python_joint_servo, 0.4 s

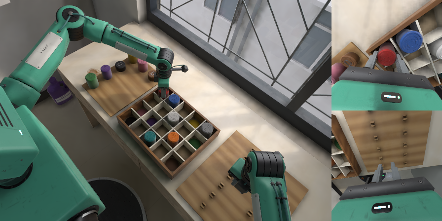R joints 103 71 -96 114 97 -94 43, 502 -382 189, 0 0 -100, 1 -100 0, 25. L joints 102 27 -116 87 102 -70 10, 648 138 70, 0 0 -100, -71 -70 0, 52. Torso joints 566. Base. Camera 191 -337 935, 38 38 -85, 73 -68 2
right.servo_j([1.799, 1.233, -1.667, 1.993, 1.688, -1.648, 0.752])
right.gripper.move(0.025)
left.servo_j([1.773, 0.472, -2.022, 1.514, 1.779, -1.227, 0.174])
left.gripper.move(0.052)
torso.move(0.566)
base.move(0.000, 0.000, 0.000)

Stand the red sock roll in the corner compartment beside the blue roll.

left.servo_j([1.772, 0.470, -2.023, 1.512, 1.779, -1.228, 0.173])
left.gripper.move(0.068)
